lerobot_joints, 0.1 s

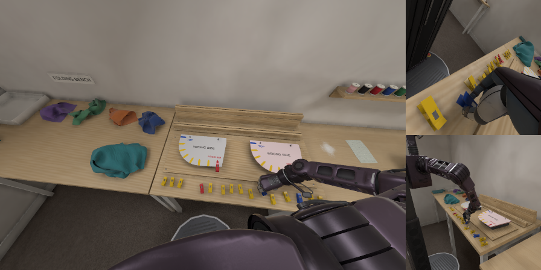R joints -11 82 -43 102 123 -38 -109, 227 -322 23, 0 0 -100, 5 100 0, 5, tips 13 26 104, 13 51 105, 6 36 60, -8 34 54, -18 33 48. Torso joints 768. Base. Head -12 53. Camera 122 -19 672, 59 -12 -80, -21 -98 0
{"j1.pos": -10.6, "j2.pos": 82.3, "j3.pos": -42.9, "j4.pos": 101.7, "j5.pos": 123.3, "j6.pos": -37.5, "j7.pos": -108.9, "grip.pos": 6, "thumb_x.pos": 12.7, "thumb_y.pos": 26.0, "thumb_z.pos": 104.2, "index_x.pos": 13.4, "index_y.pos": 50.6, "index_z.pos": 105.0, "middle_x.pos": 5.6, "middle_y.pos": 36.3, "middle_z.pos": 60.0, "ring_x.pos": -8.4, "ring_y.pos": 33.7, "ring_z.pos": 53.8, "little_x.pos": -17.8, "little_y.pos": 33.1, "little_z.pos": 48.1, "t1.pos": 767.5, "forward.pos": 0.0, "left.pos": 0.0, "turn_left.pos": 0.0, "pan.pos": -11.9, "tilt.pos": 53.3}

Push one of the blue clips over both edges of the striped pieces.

{"j1.pos": -8.8, "j2.pos": 87.4, "j3.pos": -41.2, "j4.pos": 110.5, "j5.pos": 122.3, "j6.pos": -33.4, "j7.pos": -94.5, "grip.pos": 0, "thumb_x.pos": 13.6, "thumb_y.pos": 38.1, "thumb_z.pos": 100.4, "index_x.pos": 14.7, "index_y.pos": 39.6, "index_z.pos": 101.1, "middle_x.pos": 5.6, "middle_y.pos": 36.3, "middle_z.pos": 57.1, "ring_x.pos": -8.4, "ring_y.pos": 33.8, "ring_z.pos": 52.2, "little_x.pos": -16.8, "little_y.pos": 33.1, "little_z.pos": 46.3, "t1.pos": 767.4, "forward.pos": 0.0, "left.pos": 0.1, "turn_left.pos": 0.0, "pan.pos": -11.8, "tilt.pos": 53.3}
